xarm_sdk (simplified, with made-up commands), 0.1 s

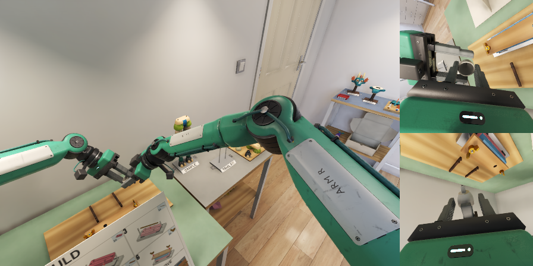R 627 260 947, 0 74 -67, -100 0 0, 56. L 627 266 949, 0 -67 -75, 0 75 -67, 37. Base. Camera 145 1 1485, 82 -2 -57, -3 -100 0
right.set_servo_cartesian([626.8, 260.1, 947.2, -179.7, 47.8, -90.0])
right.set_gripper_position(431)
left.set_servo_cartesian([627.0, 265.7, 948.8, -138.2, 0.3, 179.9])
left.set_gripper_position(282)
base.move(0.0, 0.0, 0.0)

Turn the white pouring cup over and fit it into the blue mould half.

right.set_servo_cartesian([626.9, 254.7, 952.9, -179.6, 47.9, -89.9])
left.set_servo_cartesian([627.0, 265.7, 948.9, -138.2, 0.3, 179.9])
left.set_gripper_position(244)
